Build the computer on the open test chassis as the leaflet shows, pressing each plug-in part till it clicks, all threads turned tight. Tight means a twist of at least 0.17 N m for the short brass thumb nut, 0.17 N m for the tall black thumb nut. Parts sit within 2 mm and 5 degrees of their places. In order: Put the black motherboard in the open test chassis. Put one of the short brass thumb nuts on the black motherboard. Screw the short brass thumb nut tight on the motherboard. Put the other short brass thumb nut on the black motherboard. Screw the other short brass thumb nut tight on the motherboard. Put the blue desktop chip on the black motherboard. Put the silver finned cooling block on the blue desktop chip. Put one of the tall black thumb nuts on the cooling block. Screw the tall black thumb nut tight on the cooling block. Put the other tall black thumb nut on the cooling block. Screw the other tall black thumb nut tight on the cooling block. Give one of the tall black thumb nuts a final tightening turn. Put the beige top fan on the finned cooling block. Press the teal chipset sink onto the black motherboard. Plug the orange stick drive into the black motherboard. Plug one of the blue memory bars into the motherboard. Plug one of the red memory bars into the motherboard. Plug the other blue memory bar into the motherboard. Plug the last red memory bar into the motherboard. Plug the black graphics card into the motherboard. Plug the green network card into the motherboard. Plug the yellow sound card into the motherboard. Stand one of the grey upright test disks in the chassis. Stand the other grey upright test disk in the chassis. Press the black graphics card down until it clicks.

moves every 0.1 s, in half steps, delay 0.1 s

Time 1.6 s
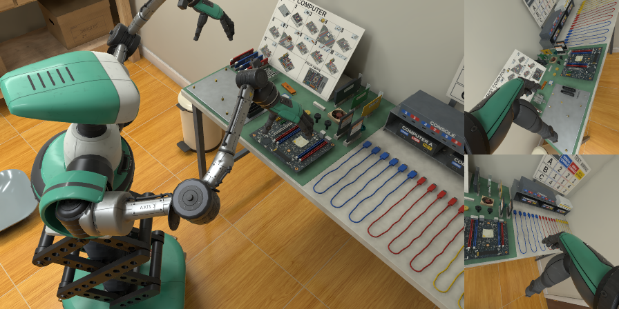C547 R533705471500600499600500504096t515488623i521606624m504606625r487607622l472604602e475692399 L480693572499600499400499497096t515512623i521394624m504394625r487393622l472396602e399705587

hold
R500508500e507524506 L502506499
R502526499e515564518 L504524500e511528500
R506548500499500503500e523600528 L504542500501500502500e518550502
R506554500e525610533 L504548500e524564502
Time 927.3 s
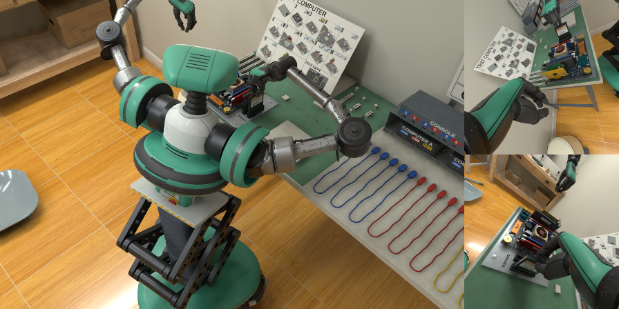C547 R517744560493599508446489584001t514538624i523552625m507554625r490543556l478542551e582710468 L448728646499600500406500534005t515463625i523443626m506443625r490460566l479461560e388703589

R500518500t507536481m497482490r500500499
R499520498l500500499
hold
R500520500
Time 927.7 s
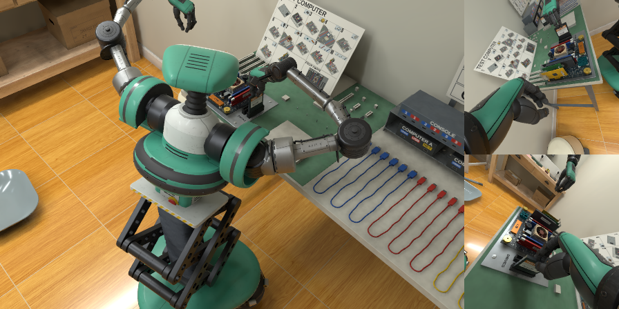C547 R517745560493599509446489584000t514538624i524552626m508554625r490543556l478542551e582710467 L448728645499600500406500534005t515463625i523443626m506443625r490460566l479461560e388703589

R500522500
hold
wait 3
R500516500t503520493i497490496m498491496
R500510500t501500500i500499500m500499500 L501500502
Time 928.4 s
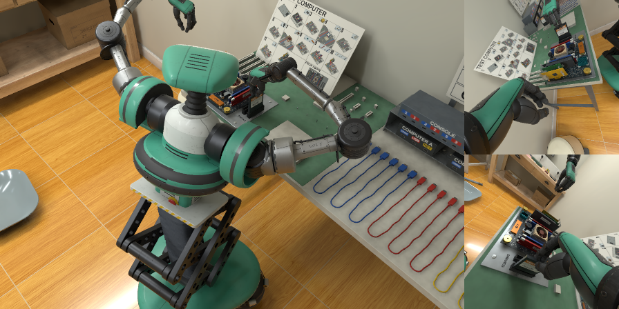C547 R517745560493599509446489584001t514538624i524552626m507555625r490543556l478542551e583710467 L448728645500600500406500534005t515463625i523443626m506443625r490460566l479461560e388703589

Rt500499500i500501500m500501500
R500510500t500499500i500502500m501501500
R499502498t500499499i500502499m500502499
R499494498t500498500i500503500m500503500
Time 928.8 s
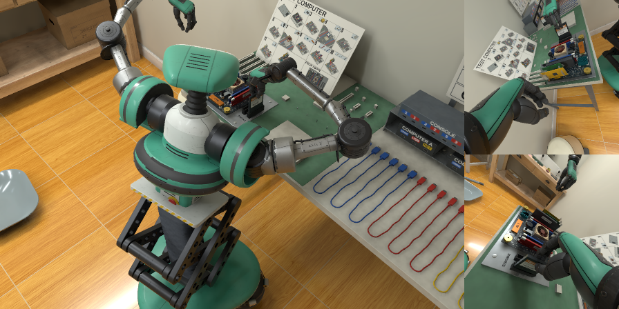C547 R517746560493599508446490584006t514535624i524555625m508557625r490543556l478542551e583711468 L448728646499600500406500534005t515463625i523443626m506443625r490460566l479461560e388703589

R497490499t501495500i500507500m500506500r500499504l500499503
R498486501t501496500m499504500
R500482500t501499500r500498507l501498506
R502476499t500499500i499503500m499502500l500499503
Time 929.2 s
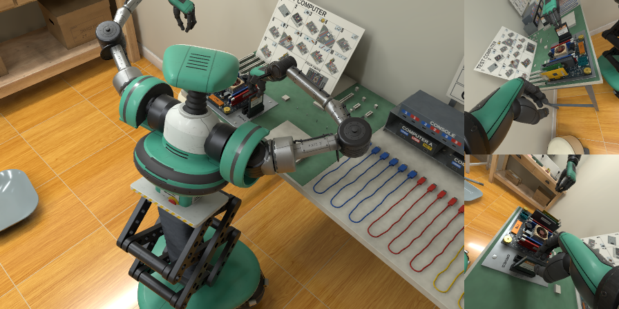C547 R517743560493599508446490584015t515531624i524561626m507561625r490541560l478540554e582710468 L448728646500600500406500534005t515463625i523443626m506443625r490460566l479461560e388703589

R513466495t500498501i499503500m499503501r500501503l500500503
R527460488r500500502l500500502
R559470476497498499500t500499500m500501500r500500502
R588488462497496499500r500499503e501518435
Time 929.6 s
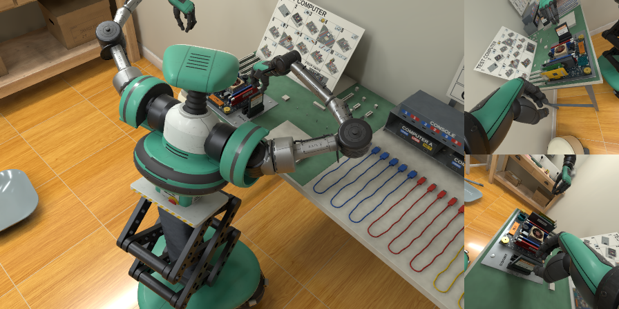C547 R523736558494600507446490583020t515529625i523564626m506564626r490541564l478540558e582710464 L448728646500600499406500534005t515463625i523443626m506443625r490460566l479461560e388703589

R609498455497494499500r500500501l501500501
R614498451497494497500r500499501
R616500452495494498500
R616500452495496498500l500499501
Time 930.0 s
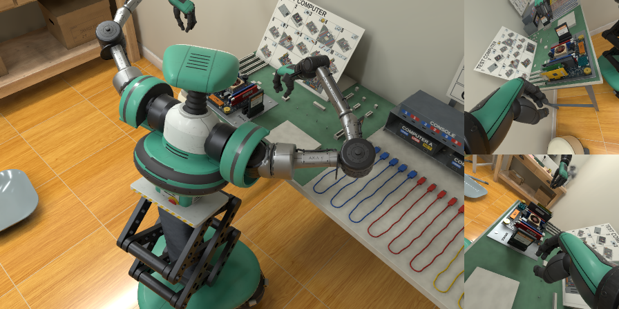C547 R546736548494600506442492581020t515530624i523564626m506564625r490540566l479540559e582716449 L448728645500600500406500534005t515463625i523443626m506443625r490460566l479461560e388703589

R616500452495496498500
R616500452496494495500
R616500452494494496500
R616498452495494498500
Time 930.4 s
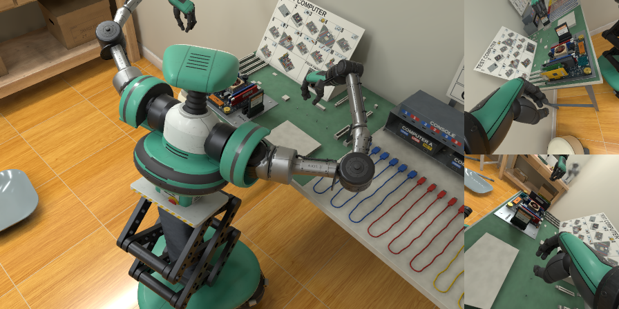C547 R573736537496600503439495579020t515530624i523564626m506564625r490540566l478539559e581720442 L448728645500600500406500534005t515463625i523443626m506443625r490460566l479461560e388703589

R616500452495494498500e499500492
R616500452497496497500e502496499
R609498455497496497500e503496507
R596504460497496497500e506498515
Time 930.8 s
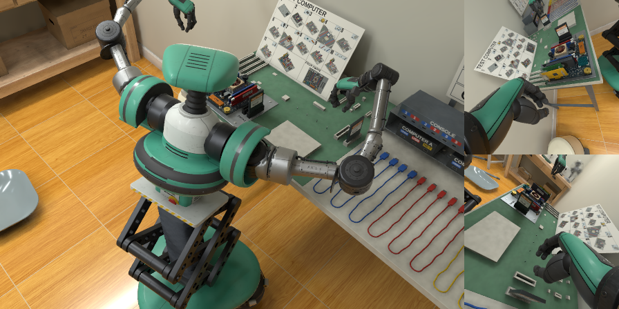C547 R596735527496600501436497577020t515530624i523564626m506564625r490540566l478539559e580720441 L448728645499600500406500534005t515463625i523443626m506443625r490460566l479461560e388703589

R569520474497496497500e504498509
R539536485497498497500
R517536494
R506528498
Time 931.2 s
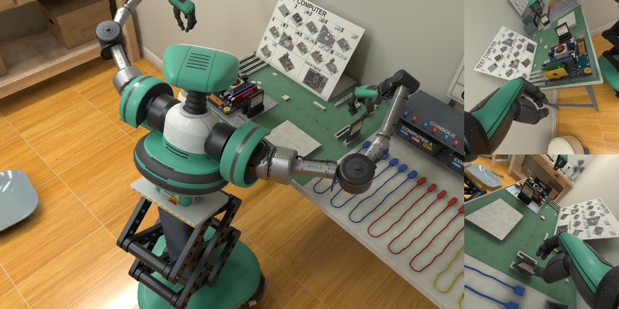C547 R603741524497600500435498576020t515530624i523564626m506564625r490540566l478539559e581720442 L448728646500600500406500534005t515463625i523443626m506443625r490460566l479461560e388703589

R500514500
hold
hold
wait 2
R500500500502500499500
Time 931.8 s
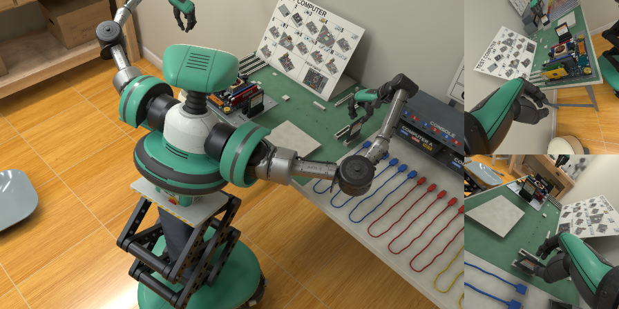C547 R603743524498600500435499576020t515530624i523564626m506564625r490540566l478539559e580721441 L448728646499600500406500534005t515463625i523443626m506443625r490460566l479461560e388703589

R502502499503500501500
R502508499504500500500
R503512501505500502500
R502516499
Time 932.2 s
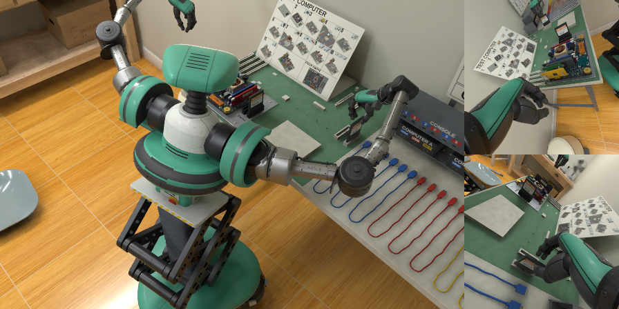C547 R604745524497600503435496576020t515530624i523564626m506564625r490540566l478539559e580721440 L448728646499600500406500534005t515463625i523443626m506443625r490460566l479461560e388703589

R500518500
R498516501
R500510500
R500506500
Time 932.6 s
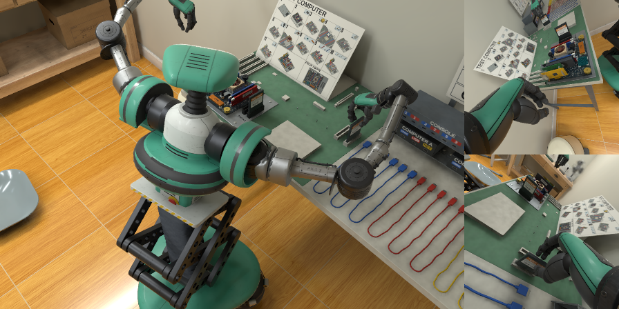C547 R604748524496600503435496576020t515530624i523564626m506564625r490540566l478539559e580722440 L448728646499600500406500534005t515463625i523443626m506443625r490460566l479461560e388703589

hold
hold
Rt500502500i500496500m500497500
Rt500504500i500494500m500495500
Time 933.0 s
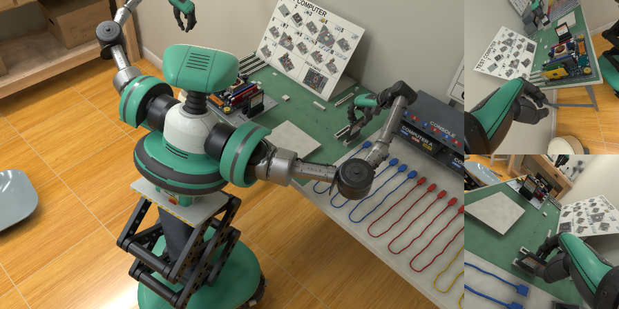C547 R604748524496600503435496576019t515530624i523563626m506563625r490540566l478539559e580722440 L448728646499600500406500534005t515463625i523443626m506443625r490460566l479461560e388703589

Rt500504500i500494500m500495500
Rt500504500i500494499m500495500
Rt500504500i500494499m500495500
Rt500504500i500494500m500495500
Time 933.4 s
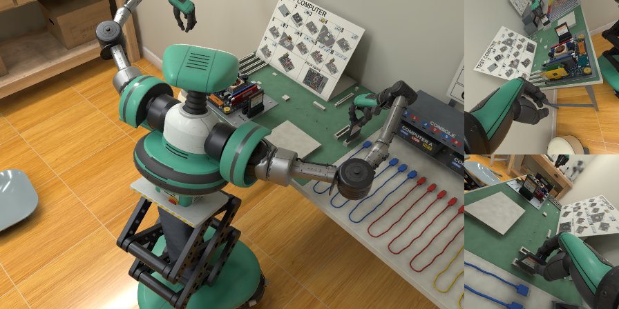C547 R604748524496600503435496576007t515535624i524555625m506557625r490540566l478539559e580722440 L448728646499600500406500534005t515463625i523443626m506443625r490460566l479461560e388703589

Rt500504500i500497500m500495500
Rt500501500i500499500m500499500
Rt501509497i499497498m499497498r500501499l501500499
Rt502516494i498494497m499495496r500500497l501500497
Rt502519492i498491496m499492495
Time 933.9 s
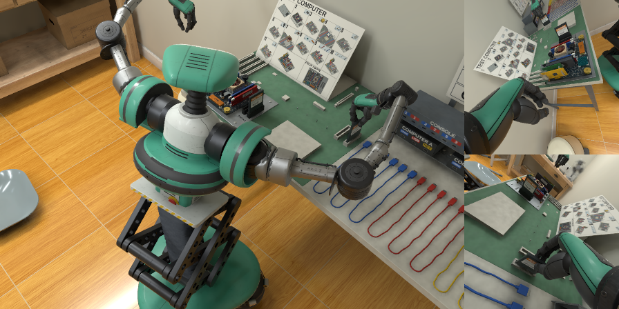C547 R604748524496600503435496576004t515536624i524554626m506554625r490540566l479539559e580722440 L448728646499600500406500534005t515463625i523443626m506443625r490460566l479461560e388703589

Rt502517493r500500497l501500497
R499498498t502517494i498490496m500491496r500500497l501501497
Rr500500497
Rr500500497l500500498
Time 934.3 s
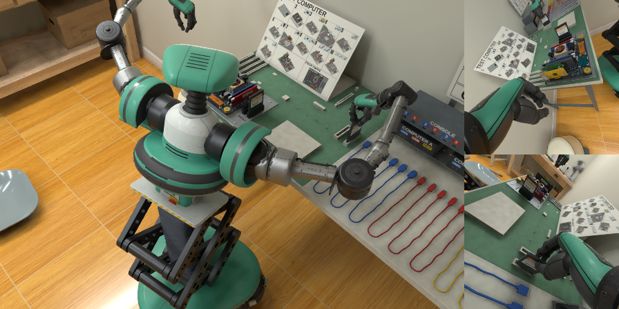C547 R604748524496600503435496576002t515537624i524554625m507554625r490540561l479540555e580722439 L448728646499600500406500534005t515463625i523443626m506443625r490460566l479461560e388703589

R500496500r500501497l500500498
R500488500
R500476500
R498452501r500501498l500501499
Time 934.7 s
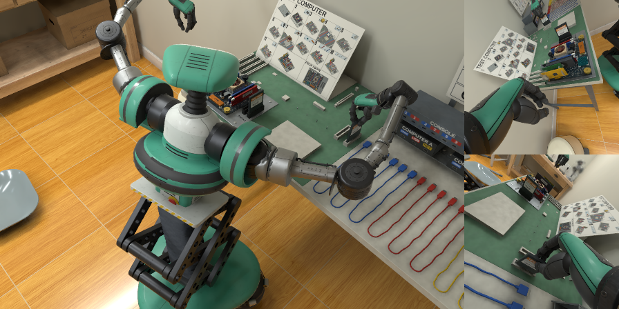C547 R604747524496600503435496576002t515537624i524554625m507554625r490541558l479540553e580722440 L448728646499600500406500534005t515463625i523443626m506443625r490460566l479461560e388703589

R494432502
R476414511
R453410522r499501499l500501499
R422426536
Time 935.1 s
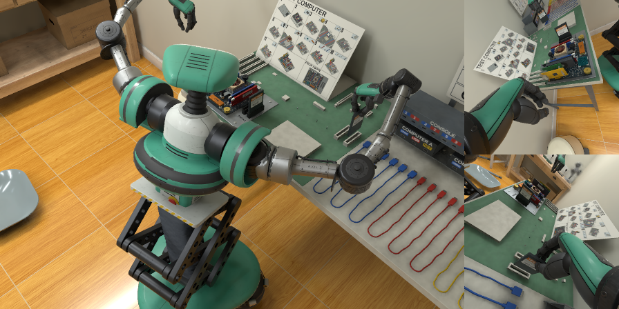C547 R599730526497600503436496576002t515537624i524554625m507554625r490542557l478541552e581718444 L448728646499600500406500534005t515463625i523443626m506443625r490460566l479461560e388703589

R402450546e499480515
R391470550e500482511 Le501506502
R389476551500498500500e502484516
R389482551e503488525
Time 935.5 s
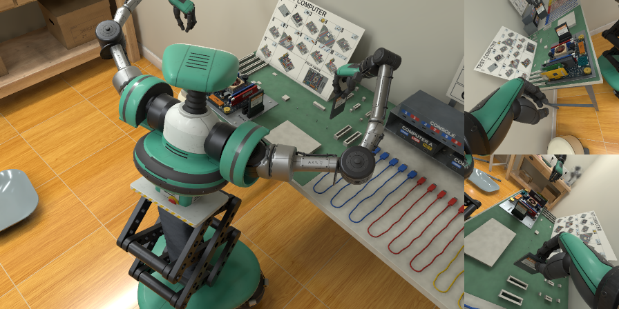C547 R581722535497600502435496576002t515537624i524554625m507554625r490542556l478542551e581715448 L448728645499600500406500534005t515463625i523443626m506443625r490460566l479461560e388704589

R387476553e502476533
R386480549
R386478549
R389480551
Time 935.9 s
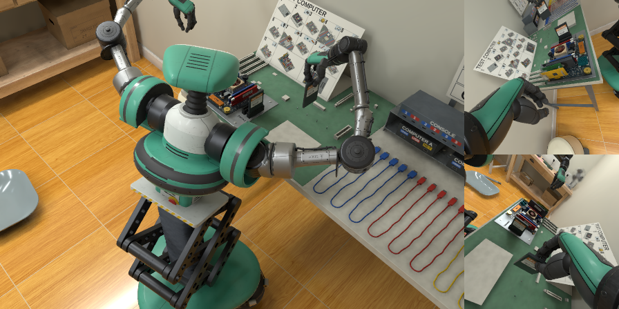C547 R555718547498600502435497576002t515537624i524554625m507554625r490542556l478542551e582710456 L448728646499600500406500534005t515463625i523443626m506443625r490460566l479461560e388704589

R389480552e494466558
R387482551500500500500e487456563
R387486551
R391502550
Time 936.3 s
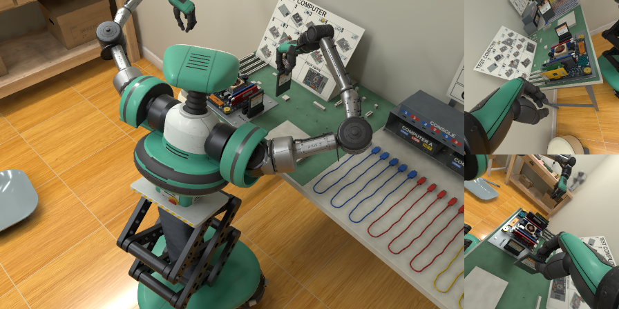C547 R532714558498600501435498576002t515537624i524554625m507554625r490542556l478542551e580701470 L448728646499600500406500534005t515463625i523443626m506443625r490460566l479461560e388703589

R398526547
R418560537e488492543
R440584527
R467590515502502499500
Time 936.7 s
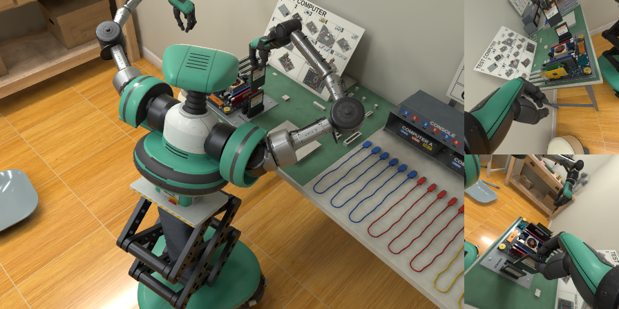C547 R515722565498600501435498576002t515537624i524554625m507554625r490542556l478542551e577699480 L448728646499600499406500534005t515463625i523443626m506443625r490460566l479461560e388704589

R485580506
R496558501
R500536500
R500516500
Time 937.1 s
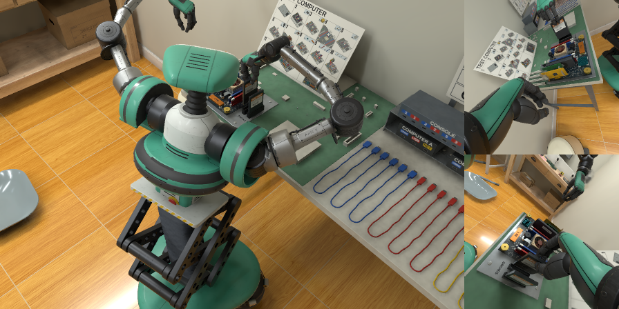C547 R512737566499600502435498576002t515537624i524554625m507554625r490542556l478542551e579704481 L448728646499600500406500534005t515463625i523443626m506443625r490460566l479461560e388704589

hold
hold
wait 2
R501500497
R501502497
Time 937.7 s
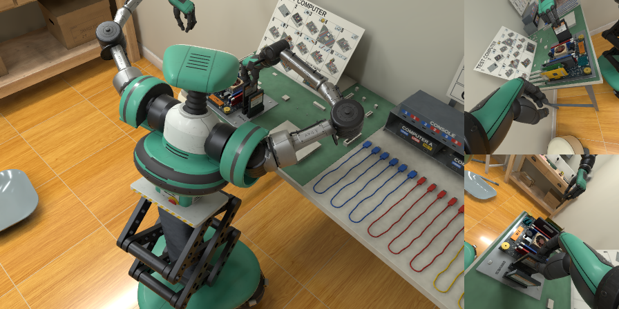C547 R512738566498600502435498576002t515537624i524554625m507554625r490542556l478542551e579704481 L448728646499600500406500534005t515463625i523443626m506443625r490460566l479461560e388704589

R503504497
R505506496503502501500
R505508496
R503508497e503500490
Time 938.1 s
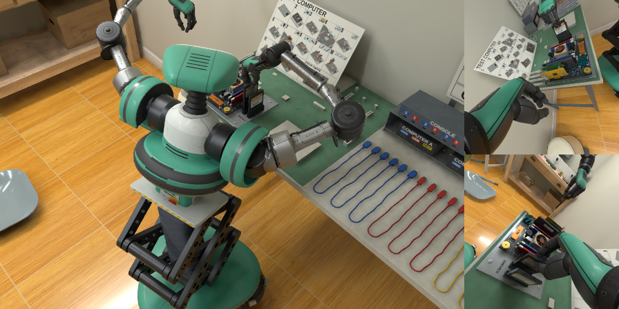C547 R513740566498600503436496577002t515537624i524554625m507554625r490542556l478542551e580705479 L448728646499600499406500534005t515463625i523443626m506443625r490460566l479461560e388704589

R502508499e499498498
R500506500e501500497
R500508500e502504499
R499508498e500502500
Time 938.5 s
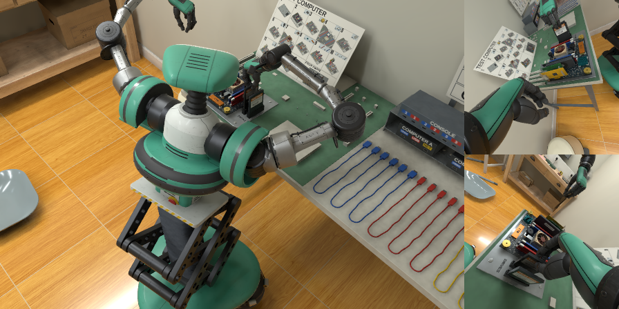C547 R513741566498600503436496577002t515537624i524554625m507554625r490542556l478542551e580705479 L448728646500600500406500534005t515463625i523443626m506443625r490460566l479461560e388703589

R499510498
R500510500
R500508500500502500500
R499510498
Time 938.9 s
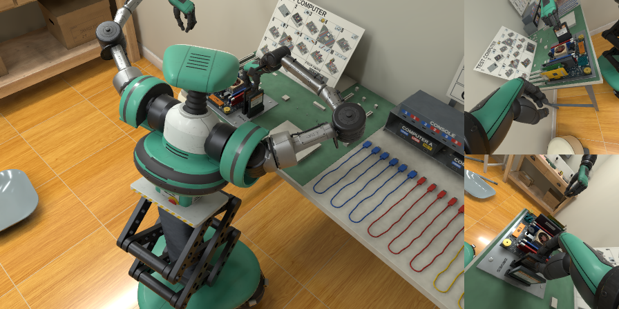C547 R513744565498600503436497577002t515537624i524554625m507554625r490542556l478542551e580706479 L448728646499600499406500534005t515463625i523443626m506443625r490460566l479461560e388704589

R500510500
R500510500
R500508500
R499506498
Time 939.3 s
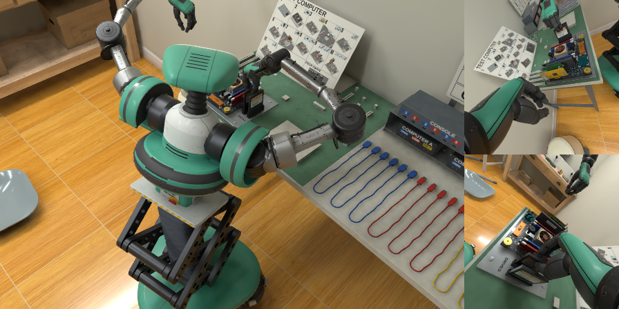C547 R513746565498600503437496577002t515537624i524554625m507554625r490542556l478542551e580707479 L448728646499600500406500534005t515463625i523443626m506443625r490460566l479461560e388704589

R499506498
R500506500
R500504500
hold
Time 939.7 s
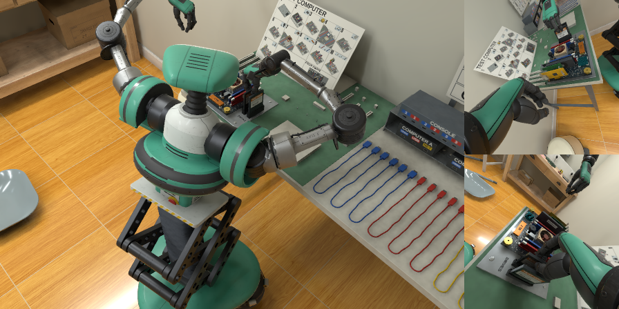C547 R513747565498600503437496577002t515537624i524554625m507554625r490542556l478542551e580707479 L448728645500600500406500534005t515463625i523443626m506443625r490460566l479461560e388704589

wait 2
R500506500t504527488i497486494m498487493r500501500
R500512500t505535481i496482491m498483490
R500516500t505536481
R502518499i496481491m499482490
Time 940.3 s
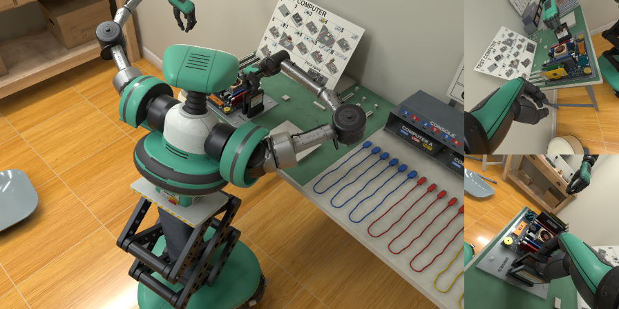C547 R513747565498600504437496577001t514538623i521554625m505554625r490543556l478542551e580707479 L448728645500600500406500534005t515463625i523443626m506443625r490460566l479461560e388704589

R502520499i498480490
R503520501
Rt506536481i498481491r500500499
R503522501
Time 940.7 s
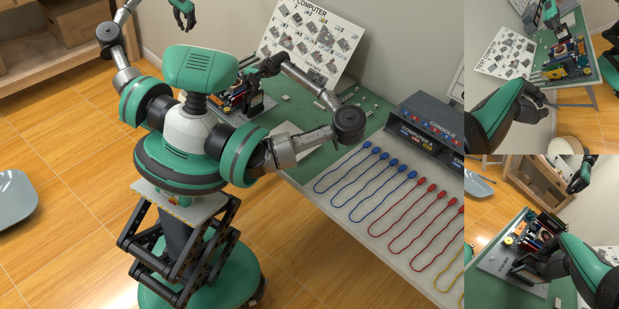C547 R513747565498600504437495577000t514538624i523553625m505553625r490543556l478542551e580708478 L448728645500600500406500534005t515463625i523443626m506443625r490460566l479461560e388704589

hold
R503522501
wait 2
R503516501t503519493i500490496m500491496
R503510501t500499500i500499500m500499500
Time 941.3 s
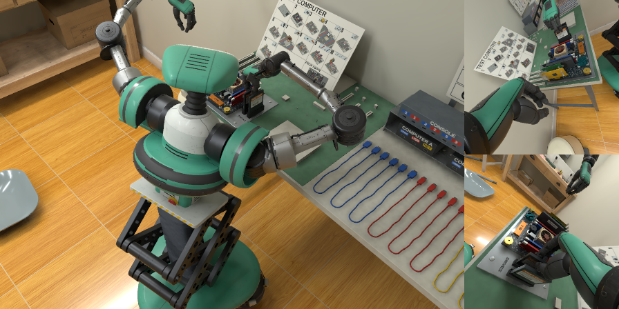C547 R513747565498600504437496577001t514538624i521554625m505554625r490543556l478542551e580708478 L448728645500600500406500534005t515463625i523443626m506443625r490460566l479461560e388704589

Ri500501500m500501500
R501508502t500499500i499502500m500502500
R501506502t500499500i499502500m500502500
R500502504t500498500i499503500m500503500
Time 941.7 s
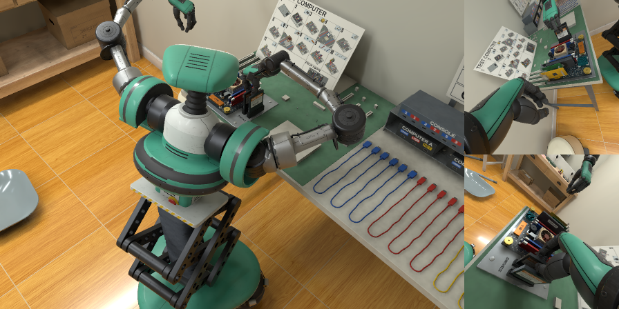C547 R512747565498600503437497577005t514536624i521556625m505556625r490543556l478542551e580707479 L448728645500600500406500534005t515463625i523443626m506443625r490460566l479461560e388704589

R500498504t499496500i499504500m500503500
R499492503t499496499i500503500
R498484501t499497499
R498474501t499497499i501502500m500503500r500499501l500499501
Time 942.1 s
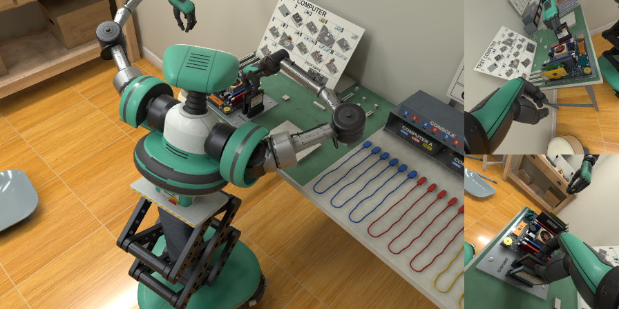C547 R512746566498600503437497577013t514531623i520559625m505559625r490543556l478542551e580707480 L448728646499600500406500534005t515463625i523443626m506443625r490460566l479461560e388704589

R492464512t500493500i502508500m500509500r500497503l501498503
R482458530503498503500t501491501i502512500m501512500r500498506l501498505
R462468563506498504500i502510500r500499504e477482558
R448484590507500506500m501505500r500500503e465484582
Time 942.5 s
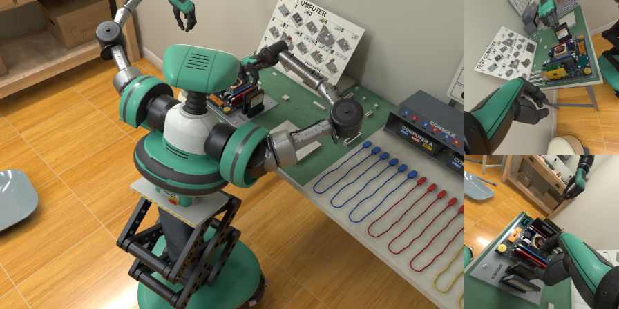C547 R508738573496600505436494577032t514523624i522570625m506570625r490540561l479539555e577704486 L448728645499600500406500534005t515463625i523443626m506443625r490460566l479461560e388704589

R438494607507500508500i501502500r500500502l500500502e456492593
R435496612510498509500r500500502e448498594
R433496613512498508500r500500502l500500502e439504594
R435496610512500508500r500500502e436508586
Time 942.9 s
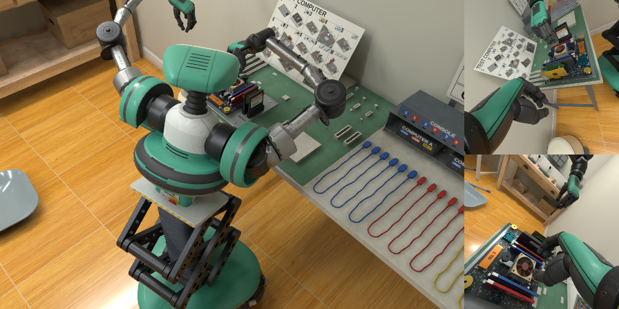C547 R494737598491599511436486575035t514522624i523572625m506571625r490540564l478539558e566703506 L448728646499600500406500534005t515463625i523443626m506443625r490460566l479461560e388704589

R438496607512500508500r500500502l500500502e429512584
R443500598509500507500r500500502e432520570
R459518573508500505500e451524551
R475532546e471524530
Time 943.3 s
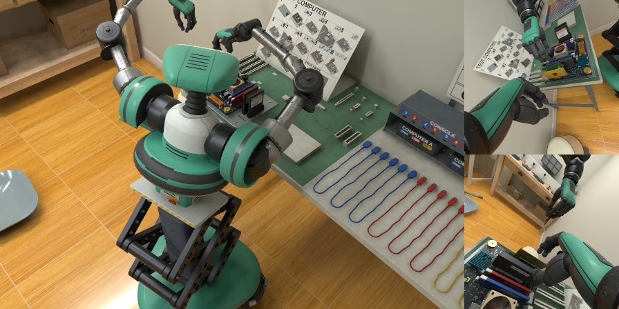C547 R484738615487598515436480574035t514522624i523572625m506571625r490540566l478539559e553706521 L448728646500600500406500534005t515463625i523443626m506443625r490460566l479461560e388703589

R491538521e492520512
R498528507e500512504
R502516499e506506498
R499506498501500502500e504502499
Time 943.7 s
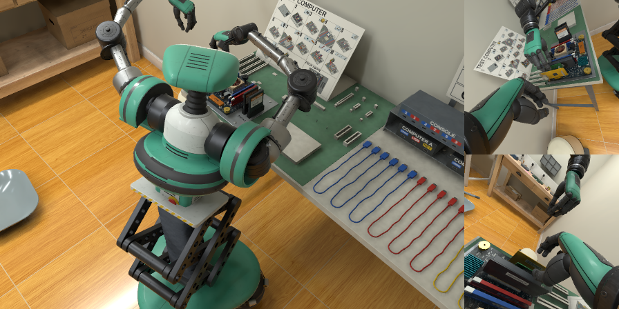C547 R483744618486598517436478574035t514522624i523572625m506571625r490540566l478539559e552709523 L448728646499600500406500534005t515463625i523443626m506443625r490460566l479461560e388704589

R500500500
hold
hold
hold
R499502498502500499500
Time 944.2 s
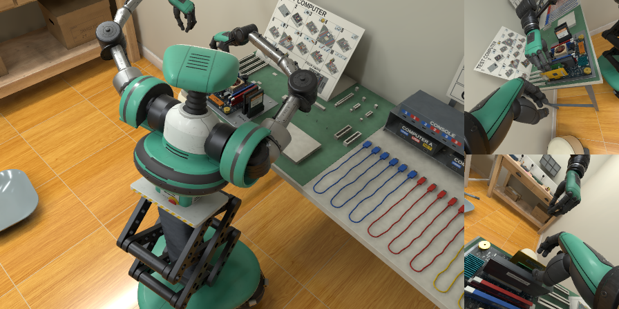C547 R482744618486598517436478574035t514522624i523572625m506571625r490540566l478539559e552709523 L448728646500600500406500534005t515463625i523443626m506443625r490460566l479461560e388704589

R497504499502502499500
R497506499502502499500
R497510499
R500510500
